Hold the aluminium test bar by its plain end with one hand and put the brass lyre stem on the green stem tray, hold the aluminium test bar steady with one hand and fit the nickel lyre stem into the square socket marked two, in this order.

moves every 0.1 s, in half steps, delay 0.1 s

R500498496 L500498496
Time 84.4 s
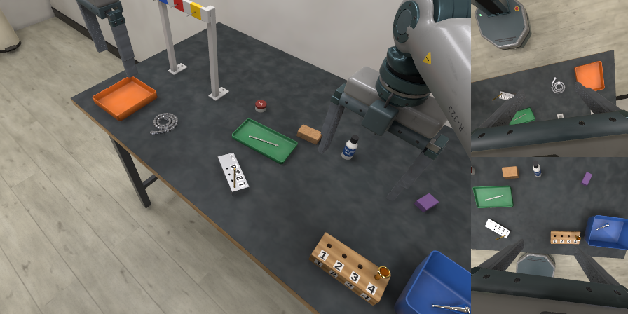C551 R554604325500600500568500427128e551549241 L431597400500600500431500573128e356518362

hold
L496496498500498500500
L488496502502494500500
L478494506502490498500
L470496508502486498500
L460494511502482496500
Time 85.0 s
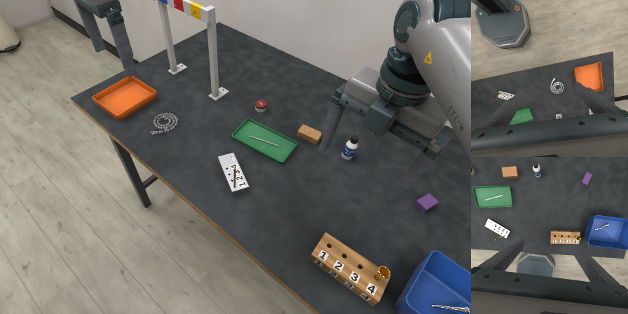C551 R555604325500600500568500427128e551549241 L430597401500600500429500571128e354518362

L452496515504478496500
L444498517504474496500
L438500517504470494500
L434504517502466494500
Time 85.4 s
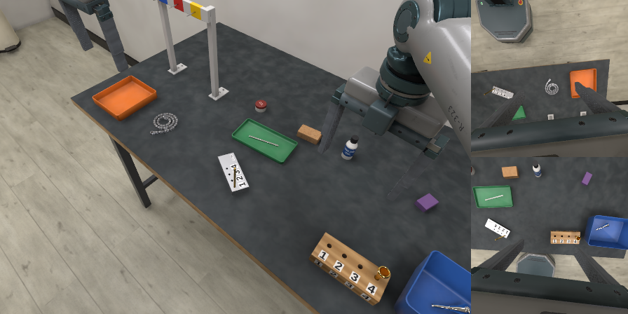C551 R554604325500600500568500427128e551549241 L423597404503600502422501562128e347520360

L430508515502464492500
L428514513500462492500
L428520511500460490500
L430528509498458490500
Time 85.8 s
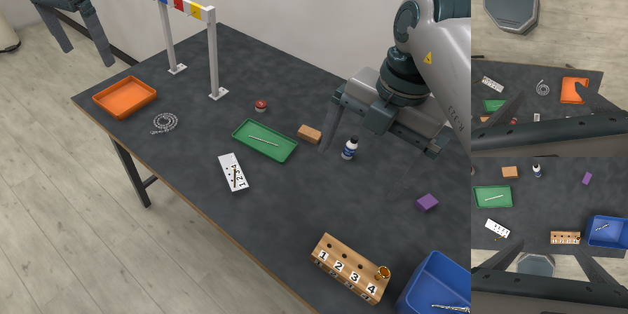C551 R554604325500600500568500427128e551549241 L411598407507600504411504545128e335525358

L436534505498456488500
L444542501496456488500
L454548497494456486500e438578495
L464554493492456486500e444588499
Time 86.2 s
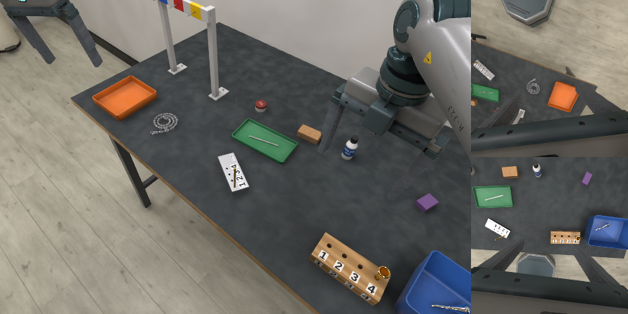C551 R554604325500600500568500427128e551549241 L401604408513599505403511522128e322535356

L478560488492458484500e450594501
L492564484490460484500e460598505
L508566480490462484500e472600508
L524566476488464484500e484604514
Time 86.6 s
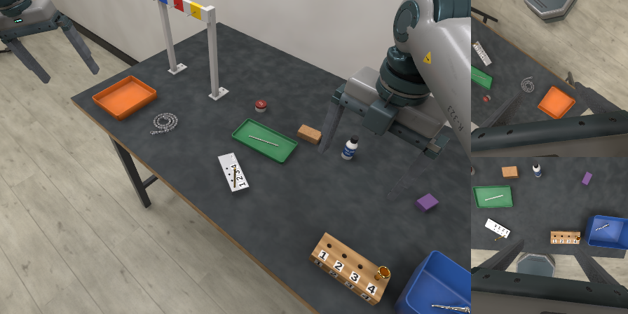C551 R554604325500600500568500427128e551549241 L396614407521598504402521496128e312550355

L542564473488468484500e492606516
L556560469486470484500e504608522
L570554465486472484500e518610526
L581546463488476484500e528612532
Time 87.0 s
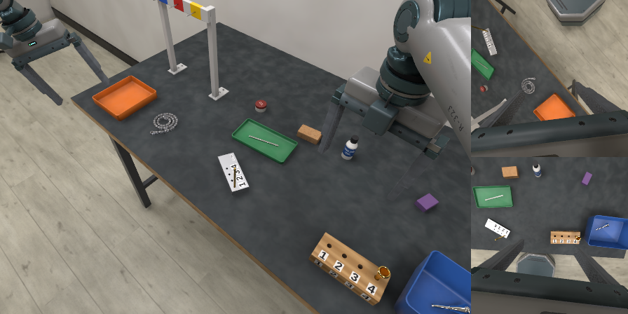C551 R554604325500600500568500427128e551549241 L402625404529596502407529476128e310567357

L593538461488478484500e538608533
L601530457490482484500e551596535
L609520454490484484500e561588537
L615512452490486484500e567580537
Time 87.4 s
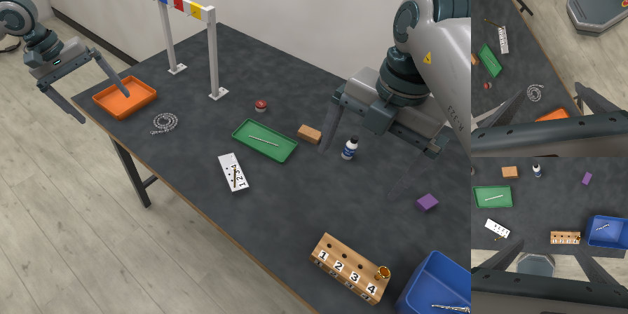C551 R554604325500600500568500427128e551549241 L416633398537593500415534461128e315583362

L615504452492488486500e571566537
L613496450494490486500e577552537
L609490448494492488500e577544535
L603484449496494488500e578536533
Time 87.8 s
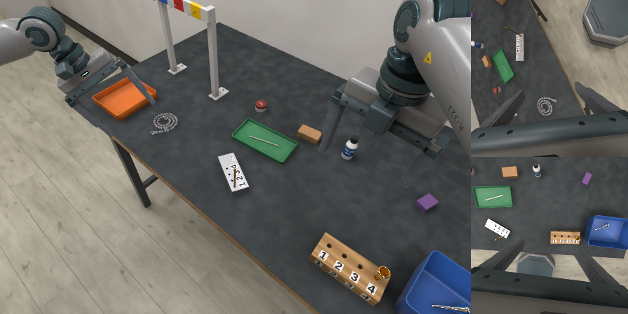C551 R554604325500600500568500427128e551549241 L435634391545590498421538453128e326594368

L597480449496496490500e576530531
L589476451498496490500e570524527
L583476453498498490500e570514525
L573476455498498492500e562512521
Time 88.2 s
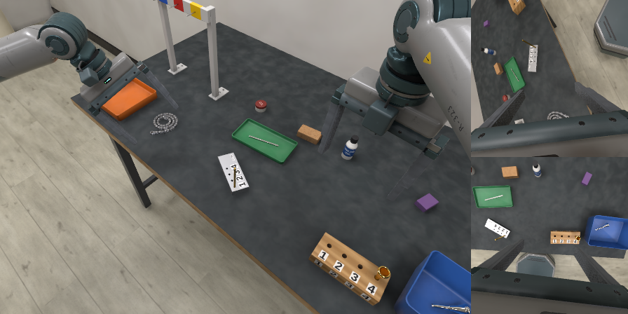C551 R554604325500600500568500427128e551549241 L452632383550587497424542449128e338599373

L565476459498498492500e558506519
L555478463e554502517
L546480467500500494500e546500513
L536482473e536502509
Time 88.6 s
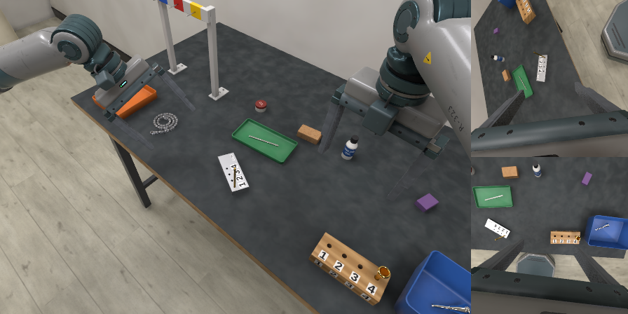C551 R554604325500600500568500427128e551549241 L463629376553585497427544448128e347600377

L526486478e528502508
L518488486e520500506
hold
hold
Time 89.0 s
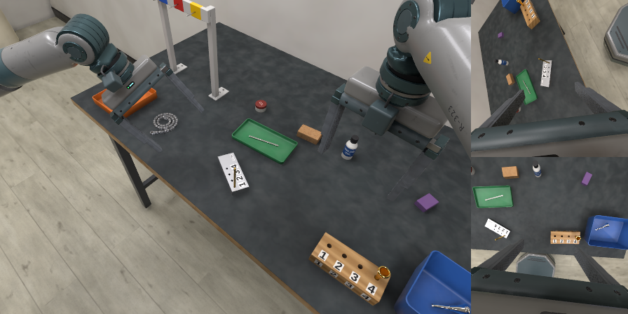C551 R554604325500600500568500427128e551549241 L468626373554584497428545448128e352600378

hold
L500498496
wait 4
L500496496
L500494494
hold
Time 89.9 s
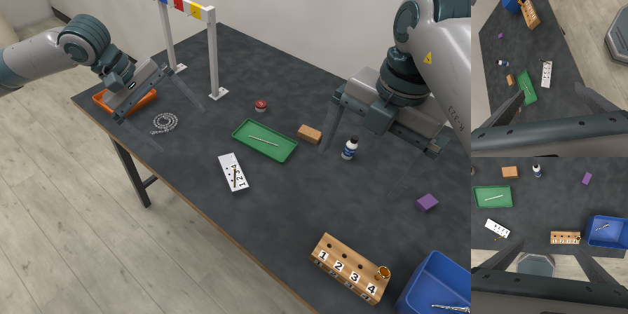C551 R554604325500600500568500427128e551549241 L469626372555584497428545448128e353600378

hold
hold
L516504512498496500460
L536512531494492500460
L571524563488488502460
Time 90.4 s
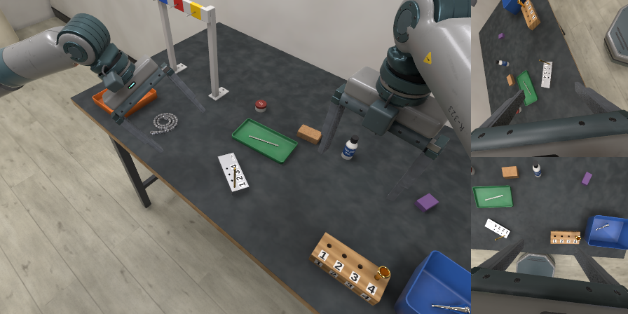C551 R554604325500600500568500427128e551549241 L469626373555584497428545448128e353600378

L597536587482484504500
L615548598478480506500
L621556598476476508460
L617560588476474508460
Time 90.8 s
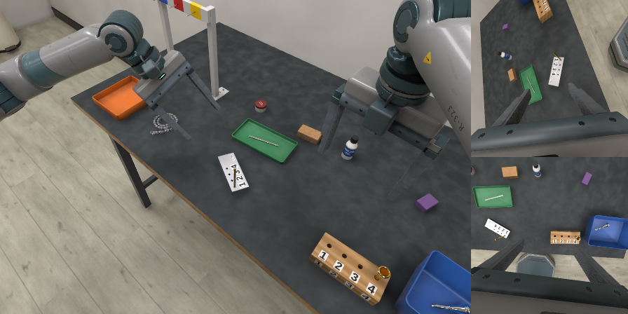C551 R554604325500600500568500427128e551549241 L483631385553584493431538438088e368605380

L611564576476474508460
L603568563478474508473
L595572551478476508500
L587576539478474510500
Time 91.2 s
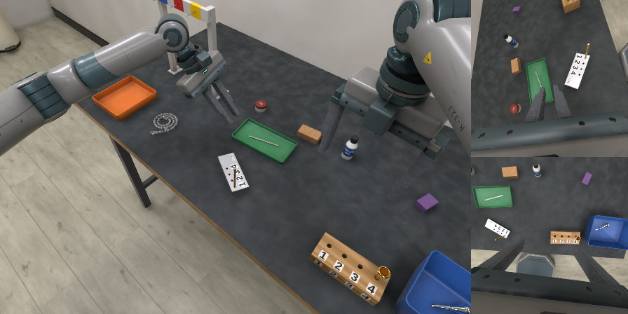C551 R554604325500600500569500427128e551549241 L500640398550585487438526426020e391608379

L580578527478474510500
L572580513480474510500
L562580501480476510500
L546566495484480508500
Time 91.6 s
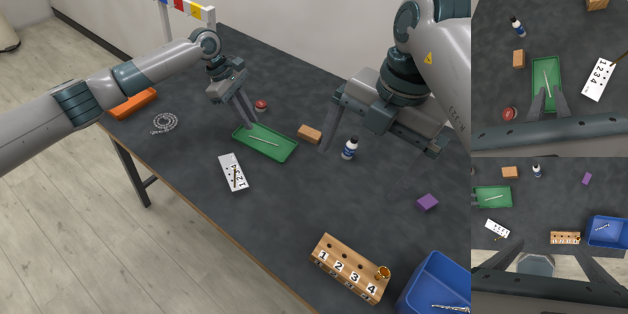C551 R555604325500600500568500427128e551549241 L516655405547586481449509414020e411609374

L530548492490486506500
L514526494496492504500
hold
R498498498
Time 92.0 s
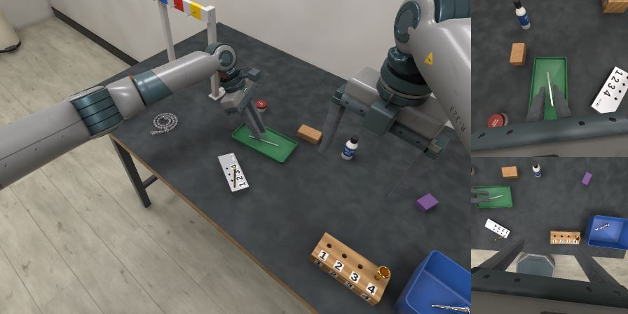C551 R555604325500600500568500427128e552549241 L522665404545586478457500410020e421610370

L500498496
hold
hold
L500508496
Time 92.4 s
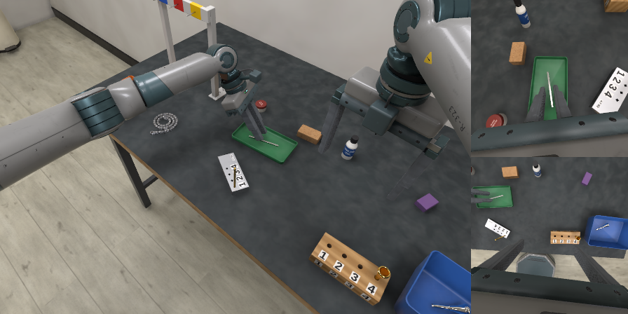C551 R554604325500600500568500427128e551549241 L522665404545587479457500410020e422610370

L500518496
L500522496
L498518498
L498510498
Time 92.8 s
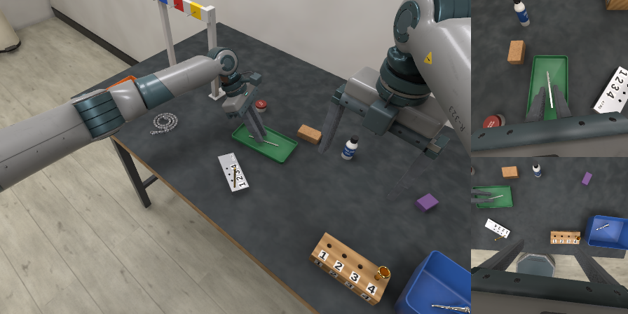C551 R554604325500600500568500427128e551549241 L523668404545587479457500410020e422611369

hold
hold
L498500496500500500480
hold
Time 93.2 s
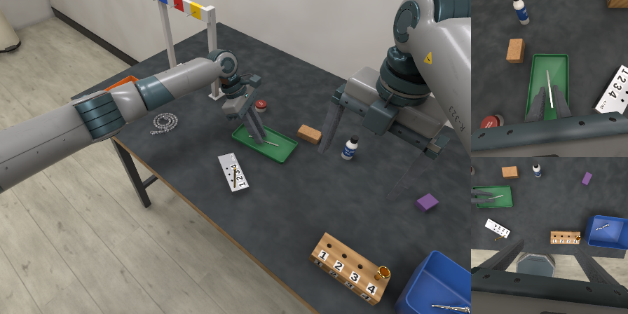C551 R554604325500600500568500427128e551549241 L523669404545587479457500410020e422612369

hold
hold
hold
hold
R486506496504494502460 L498496496e508492500
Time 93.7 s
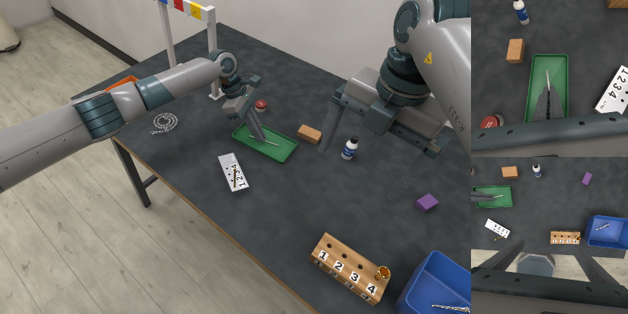C551 R554604325500600500568500427128e551549241 L523669404545587479457500410003e422612369

R468516496508488502460 L498490496e506488502
R440534499516476504460 L498478498
R414548501524464506460 L500466494
R398560505532454506460 L500456478500510500500
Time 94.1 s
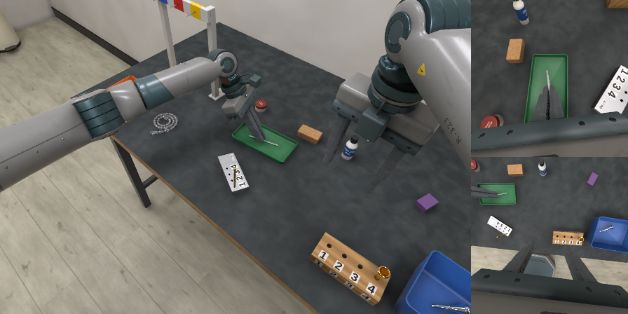C551 R550606325499600504573503431071e553551238 L522668404545587479457500410003e421611370

R390566510536450505481 L501456454502522502500
R392568516538448503500 L503468424502540502500
R396570519540448501500 L505484400502554502500
R404570525540448499500 L504502384500564502500
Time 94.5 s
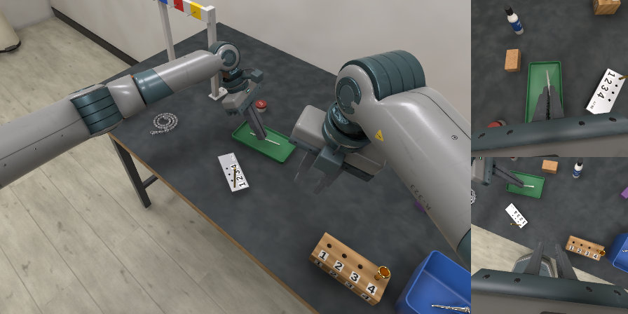C551 R534617327494598521588515455028e559560231 L523662398542587475448501415003e422609371

R410568531542448497500 L502516382498566500500
R419566537542450493500 L501526396496558500500
R427564541544450491500 L499530418496544498500
R435564545544452487500e502578496 L499524448496528498500
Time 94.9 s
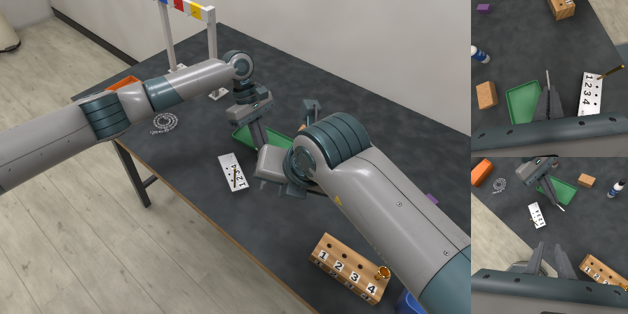C551 R519629332486591540597520487028e562573228 L524664380530587462421500438003e427611367

R441562549546454485500 L498518474
R449560553546458483500 L498514490500504500500
R459556553542462483500 L498516496
R471544542534470486500 L500514498
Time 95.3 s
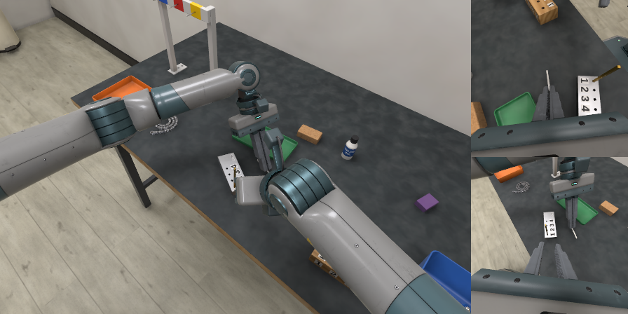C551 R509640341480580557598512518028e562585227 L524668374526586457415500448003e429613365

R482530532526480490500 L500510498
R490514518516488494500 L498506498
L498502498
hold
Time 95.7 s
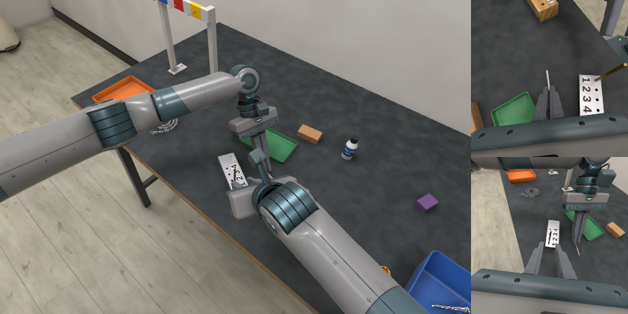C551 R505646347476571566595501533028e561594227 L524670374526587457415500448003e430614365

hold
hold
L498500498500500500510
hold
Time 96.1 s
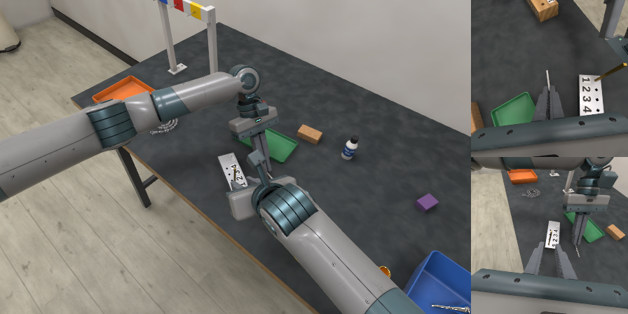C551 R505646347476570567594500534028e561595227 L524670374526587457415500448004e430614365

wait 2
L496494498
L494482500
L482464508500502500540
L462444519500504500540
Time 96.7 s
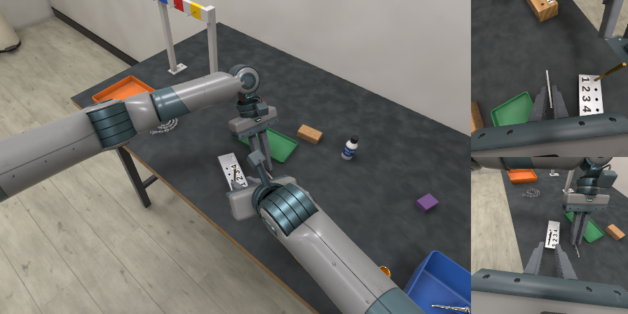C551 R505646347476570567594500533028e561595227 L524669374526587457415500448013e429614365

L438438531498508498540e462472531
L415440543496512498522e450472535
L401452549492516498500e448472533
L395466550492520498500
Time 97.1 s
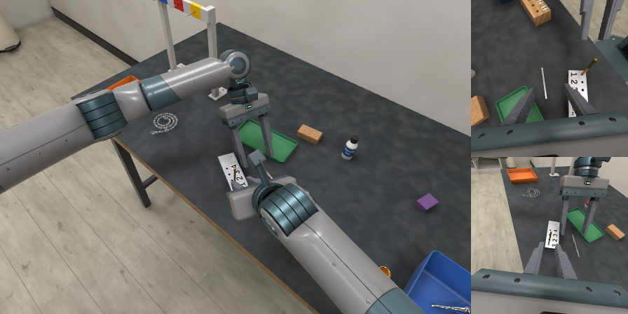C551 R505646347476570567594500533028e561594227 L515661379525586456413500451076e423610370

L401484543492520496500
L414502531492520496500
L436516517492518496500
L462522505494514498500
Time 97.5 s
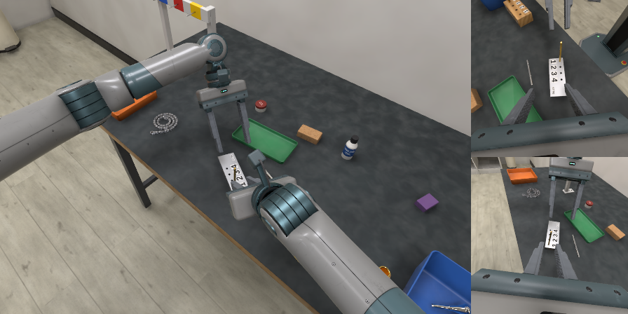C551 R505646347476570567594500533028e561595227 L499657387522584450408500461076e413608374

L482518496
hold
L496502494500502500500
L498498496
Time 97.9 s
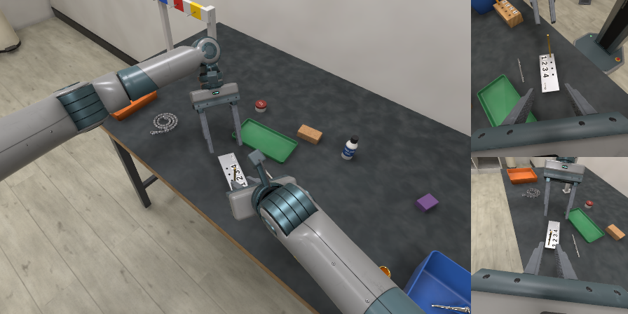C551 R505646347476571567594500533028e561595227 L494660387519582446406500466076e412610374

hold
L500498498
hold
R500500498 L500500496
R496510508 L502512488
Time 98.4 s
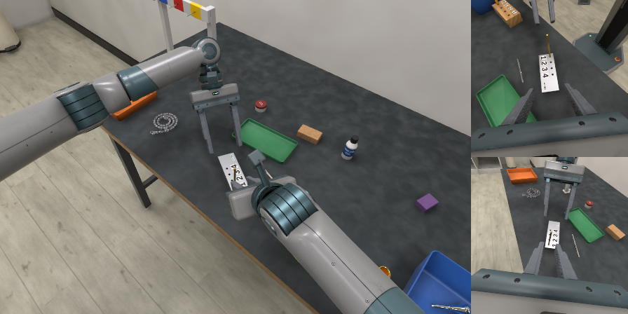C551 R505646347476570567594500533028e561594227 L494661387519582446406500467076e412610374

R492520518 L506526478
R488532528 L508536472
R486536534 L508536472
R486538534 L506528478
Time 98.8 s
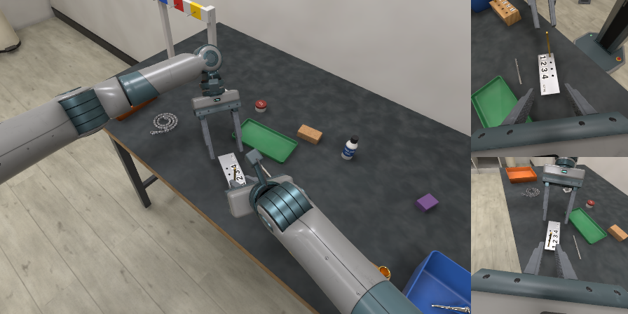C551 R504650351476571567594500534028e560596230 L495665384519582446406500467076e412612373

R486532530 L504520482
R490524522
R494516514
R496508506
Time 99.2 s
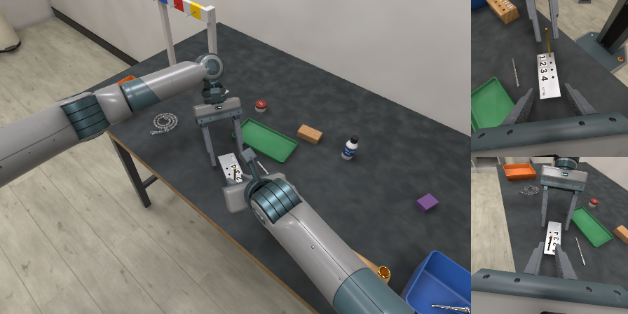C551 R502655356476571567594500534028e557600235 L496669382519582446406500467076e411615372

hold
L500498498
L500498498500500500460
L500498498500500500460
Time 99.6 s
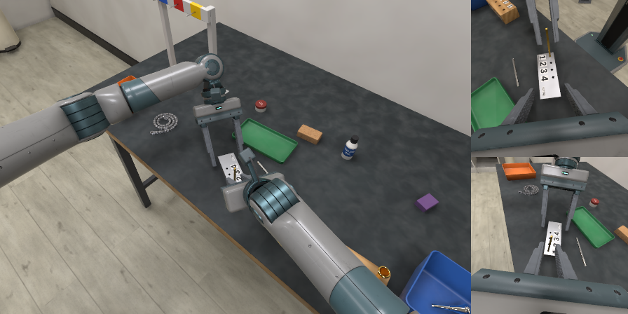C551 R502656357476571567594500534028e556601236 L496669382519582446406500467075e411616372

L500498496500500500460
L498498496500500500490
R500498498500500500472 L498498496500500500490
L498498496500500500490
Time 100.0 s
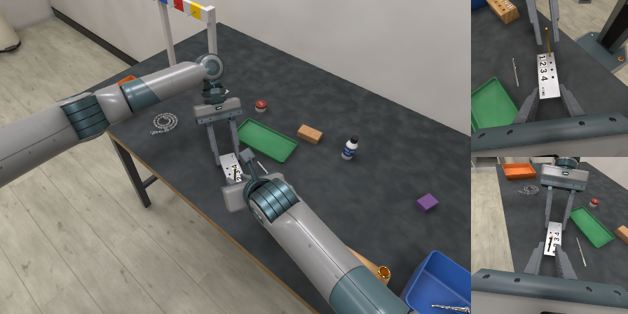C551 R502656357476571567594500533028e556601236 L496669382519582446406500467050e411616372

hold
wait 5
R498496496
L500498498
R498496496
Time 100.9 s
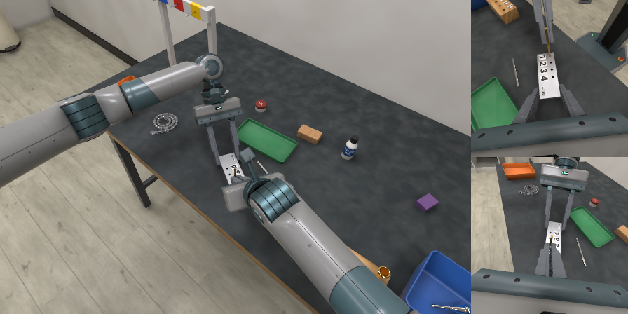C551 R502656357476571567594500533004e556601236 L496669382519582446406500467050e411616372

hold
hold
R498494496
R498490496
R498480496
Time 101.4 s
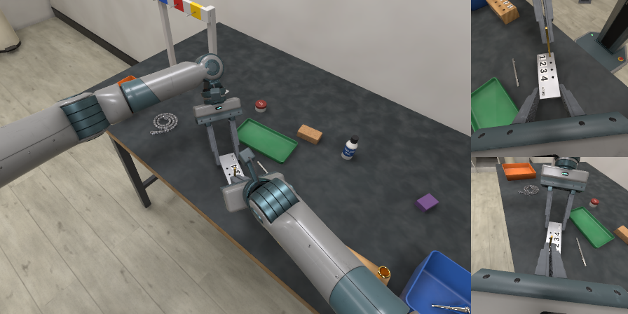C551 R501656357476571567594500533004e556601236 L496669382519582446406500467050e411616372

R500474498
R500466498
R500462498500502500500
R502460498498504504500
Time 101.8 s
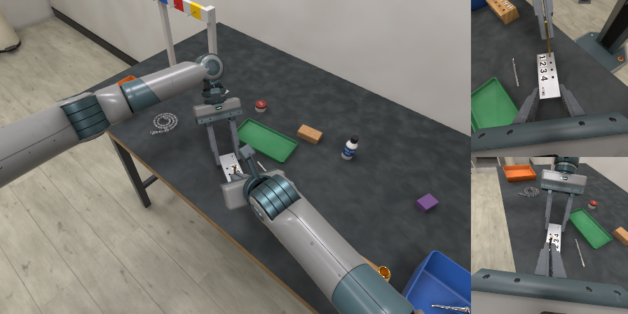C551 R501653356476571567594500533004e556599236 L496669382519582446406500467050e411616372

R506464498496510508500
R516472502494520518500
R524480504492530526500
R534490508489542538500
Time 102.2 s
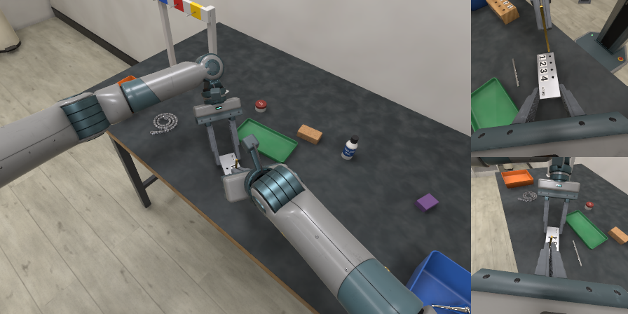C551 R503647357477571567596505528004e557596236 L496669382519582446406500467050e411616372

R540500511485554548500
R546506517481566560500
R550510523479576568500
R550512529477580572500
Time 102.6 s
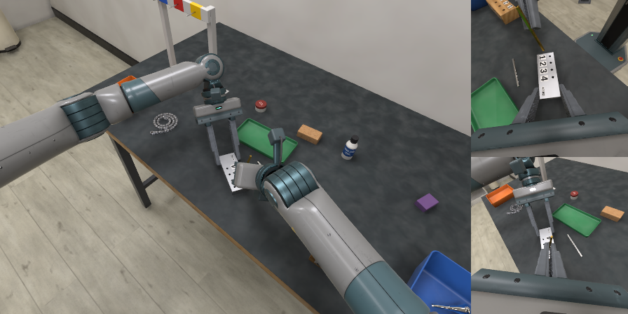C551 R509646359477571567595531499004e557599235 L496669382519582446406500467050e411616372

R550516533477582572500
R547518537477584574500
R545520539479584574500
R541522543479584574500
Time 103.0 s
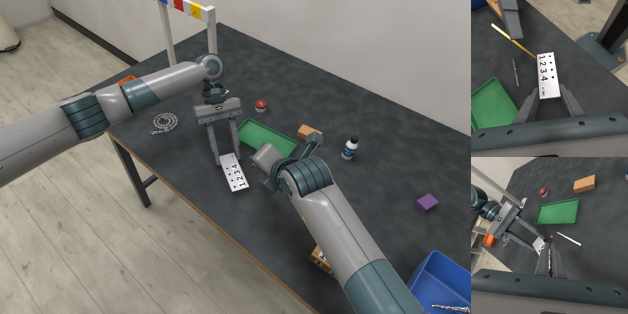C551 R517649364479571567564562454004e554606237 L496669382519582446406500467050e411616372

R539522547479584574500
R537522551479584576500
R535522554481584576500
R531520556481584574500
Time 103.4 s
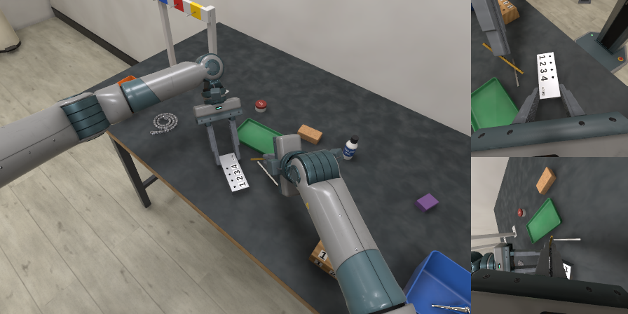C551 R524653373481571568505570428004e549612243 L496669382519582446406500467050e411616372

R529518558481584574500
R527518562481584574500
R525520562483584574500
R521520560485578570500
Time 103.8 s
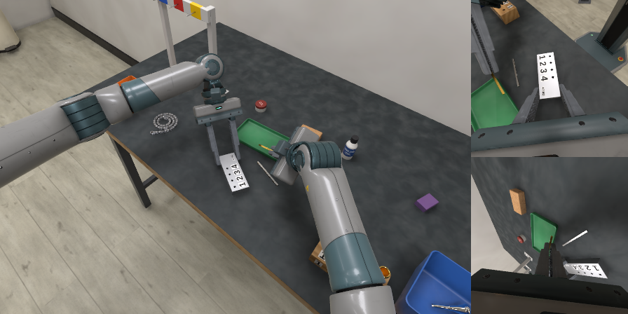C551 R528656381482571568450553431004e541615251 L496669382519582446406500467050e411616372

R517522554487572562500
R513522546489560552500
R509520538491548542500
R504514526494534530500
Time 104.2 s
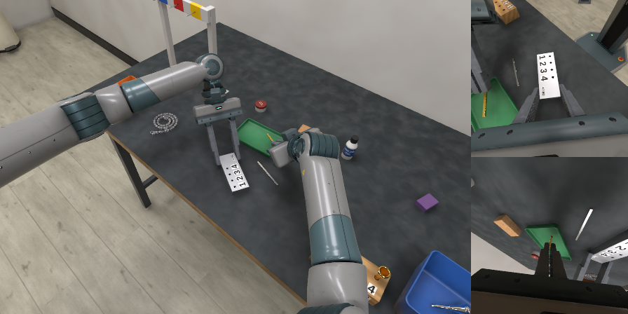C551 R532661392484571569408515463004e532616261 L496669382519582446406500467050e411616372

R502508516496524520500
hold
hold
R500498498
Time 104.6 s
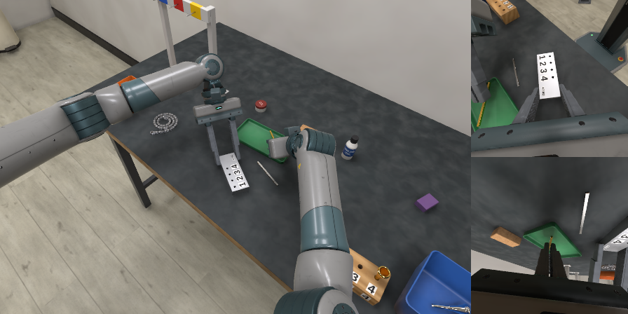C551 R533663396485571569402500478004e528615265 L496669382519582446406500467050e411616372

hold
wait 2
R498508498
R498520500
R498526500
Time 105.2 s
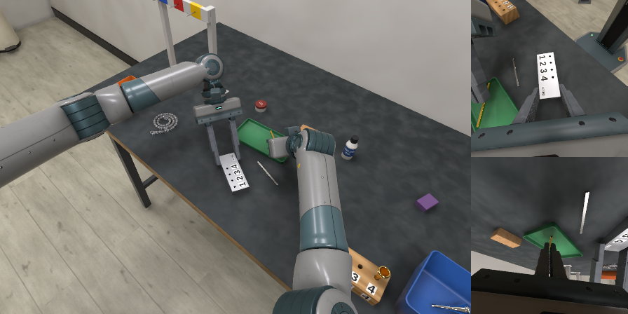C551 R533664396485571569402500479004e528616265 L496669382519582446406500467050e411616372

R498522498
R498514496
R498508496500500500510
hold
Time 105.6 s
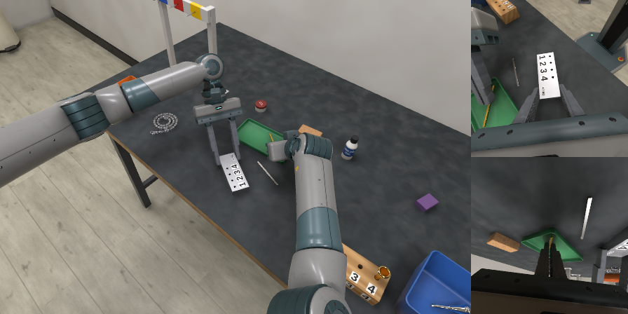C551 R532668397485571569402500479004e526617266 L496669382519582446406500467050e411616372

R500500496
hold
R500496496
R500486496
R500474492
